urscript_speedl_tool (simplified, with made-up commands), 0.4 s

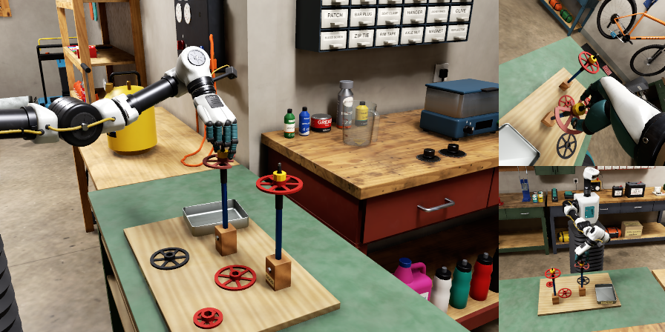R -67 351 1037, 0 100 0, 59 0 -81, 27, tips 15 17 124, 15 76 126, 6 44 74, -10 40 66, -21 39 60. Base. Camera 650, 0 35 94, 100 1 0

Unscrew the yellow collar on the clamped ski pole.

speedl(in_tool([0.000, -0.001, -0.001, 0.00, -0.01, 0.26]), a=5)
rq_move(184)
set_thumb([0.000, 0.000, 0.000])
set_index([0.000, 0.000, 0.000])
set_middle([0.000, 0.000, 0.000])
set_ring([0.000, 0.000, 0.000])
set_little([0.000, 0.000, 0.000])
set_base([0.000, 0.000, 0.000])
